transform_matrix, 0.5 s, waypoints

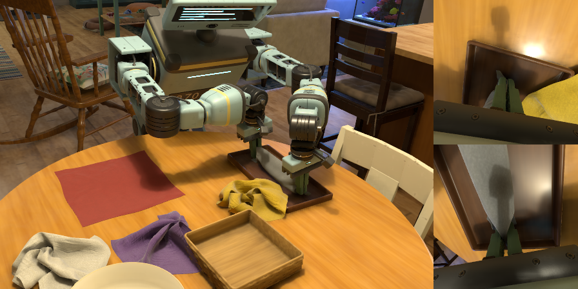R 409 60 26, 1 16 -99, 0 -99 -16, 7. L 647 58 27, 1 14 -99, 0 -99 -14, 3. Base. Camera 1411 -721 717, -75 47 -47, 51 86 5
right matrix: 1.000 -0.004 0.008 0.409 -0.005 -0.988 0.156 0.060 0.007 -0.156 -0.988 0.026; gripper: 0.007
left matrix: 1.000 -0.004 0.005 0.647 -0.005 -0.990 0.142 0.058 0.004 -0.142 -0.990 0.027; gripper: 0.003
base: 0.000 0.000 0.000

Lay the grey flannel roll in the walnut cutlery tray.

right matrix: 1.000 -0.002 0.011 0.410 -0.003 -0.987 0.161 0.058 0.010 -0.161 -0.987 0.025; gripper: 0.005
left matrix: 1.000 -0.006 -0.002 0.648 -0.005 -0.989 0.150 0.056 -0.003 -0.150 -0.989 0.024; gripper: 0.001
